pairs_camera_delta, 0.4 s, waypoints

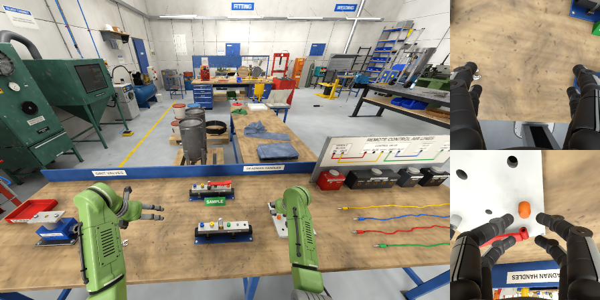R 280 311 769, 5 54 84, -99 -7 11, 30, tips 18 -23 146, 18 23 147, -18 22 147, -18 -22 147. L -339 282 625, 7 57 82, 98 -21 6, 126, tips 18 74 147, 18 -74 147, -18 -74 147, -18 74 147. Base. Camera 732, 0 -84 -54

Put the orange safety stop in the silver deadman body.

R: position x=-1 y=+15 z=+9 thumb thumb_x=+0 thumb_y=+0 thumb_z=+0 index index_x=+0 index_y=+0 index_z=+0 middle middle_x=+0 middle_y=+1 middle_z=+0 ring ring_x=+0 ring_y=+0 ring_z=+0 | L: position x=+0 y=+0 z=+0 | base forward=+0 left=+0 turn_left=+0.0
